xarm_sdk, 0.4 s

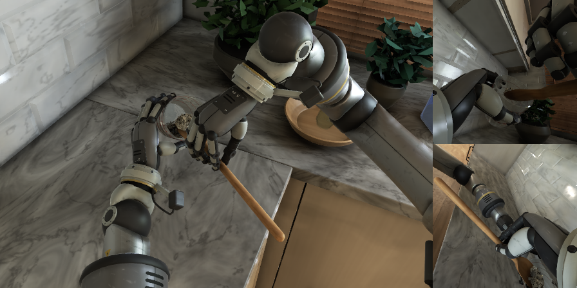R 618 -132 249, 3 9 -100, 54 84 9, 5, tips 14 26 104, 17 44 106, 2 43 105, -12 56 103, -24 62 92. L 725 -213 232, -22 -97 -12, -59 23 -78, 69, tips 12 1 105, 18 -81 105, 3 -80 105, -11 -77 102, -23 -77 91. Camera 478 251 657, 26 -69 -67, -92 -40 5
right.set_servo_cartesian([618.2, -131.9, 248.7, 174.8, -1.1, 147.1])
right.set_gripper_position(51)
right.move_thumb(13.7, 26.1, 104.4)
right.move_index(16.8, 43.9, 105.9)
right.move_middle(2.0, 43.2, 105.1)
right.move_ring(-11.8, 56.4, 103.2)
right.move_little(-23.5, 62.4, 92.4)
left.set_servo_cartesian([725.1, -213.1, 232.0, -98.8, -38.2, 172.9])
left.set_gripper_position(725)
left.move_thumb(12.5, 1.0, 104.6)
left.move_index(17.5, -80.8, 105.2)
left.move_middle(3.1, -79.9, 105.2)
left.move_ring(-10.8, -77.3, 101.9)
left.move_little(-23.4, -77.5, 90.9)

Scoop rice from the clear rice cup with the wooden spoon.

right.set_servo_cartesian([610.9, -126.5, 245.8, 175.2, 2.3, 147.3])
right.set_gripper_position(0)
right.move_thumb(16.3, 55.2, 91.4)
right.move_index(15.5, 24.9, 96.2)
right.move_middle(4.0, 33.7, 99.7)
right.move_ring(-11.5, 55.8, 103.2)
right.move_little(-23.4, 62.2, 92.3)
left.set_servo_cartesian([726.0, -214.5, 223.3, -107.0, -47.9, 178.9])
left.set_gripper_position(567)
left.move_thumb(13.5, -18.0, 104.6)
left.move_index(17.5, -68.9, 106.2)
left.move_middle(3.1, -75.9, 105.2)
left.move_ring(-10.7, -74.3, 102.0)
left.move_little(-23.4, -77.6, 91.0)
